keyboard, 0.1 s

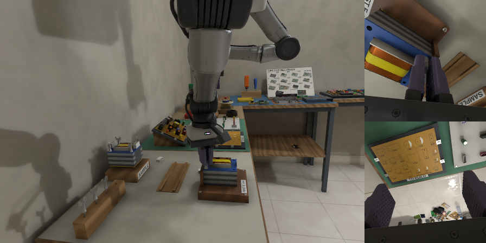R 153 126 1124, 0 100 0, 30 0 95, 94. L 50 272 599, 0 100 0, -98 0 -21, 7. Base. Camera 379, -2 25 97, 100 7 0

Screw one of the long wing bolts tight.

L> w1 e13 x7
